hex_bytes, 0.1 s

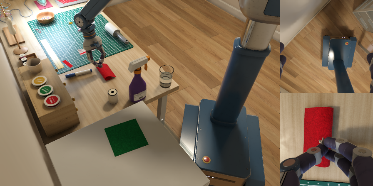R -205 798 968, 18 97 -15, -80 6 -59, 0, tips 0 -6 146, 12 4 147, -12 3 147. L 628 373 349, 0 100 0, -97 0 23, 126, tips 0 75 145, 12 -74 147, -12 -74 147. Camera 859, 0 72 69, 100 0 0

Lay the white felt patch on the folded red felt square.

7A479C7F87F380A863FFF800800800800800800800800800800800800800800800000800800800800800800800800800
